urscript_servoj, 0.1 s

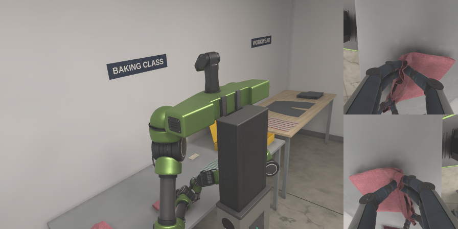R joints -52 -35 125 -48 -60 -101, 300 -79 60, 25 14 -96, -96 17 -23, 0, tips 0 -13 146, 12 5 147, -12 3 147. L joints -57 -33 124 -50 -66 -97, 297 63 58, 26 -13 -96, 95 21 23, 2, tips 0 14 146, 12 -4 146, -12 -4 147. Torso joints 684. Base. Camera -571 733 1040, 73 -61 -32, -66 -74 -10
servoj([-0.9048, -0.6195, 2.1820, -0.8309, -1.0429, -1.7673]) # right
rq_move(255) # right
set_thumb([0.000, -0.013, 0.146]) # right
set_index([0.012, 0.005, 0.147]) # right
set_middle([-0.012, 0.003, 0.147]) # right
servoj([-0.9989, -0.5771, 2.1561, -0.8706, -1.1489, -1.6869]) # left
rq_move(252) # left
set_thumb([0.000, 0.014, 0.146]) # left
set_index([0.012, -0.004, 0.146]) # left
set_middle([-0.012, -0.004, 0.147]) # left
set_torso([0.684])
set_base([0.000, 0.000, 0.0000])

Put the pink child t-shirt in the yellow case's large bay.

servoj([-0.8885, -0.6164, 2.2103, -0.8129, -1.0516, -1.8062]) # right
set_thumb([0.000, 0.013, 0.132]) # right
set_index([0.012, -0.014, 0.137]) # right
set_middle([-0.012, -0.015, 0.137]) # right
servoj([-0.9826, -0.5732, 2.1881, -0.8547, -1.1598, -1.7280]) # left
rq_move(255) # left
set_thumb([0.000, -0.011, 0.132]) # left
set_index([0.012, 0.013, 0.136]) # left
set_middle([-0.012, 0.015, 0.137]) # left
set_base([0.000, 0.000, -0.0003])
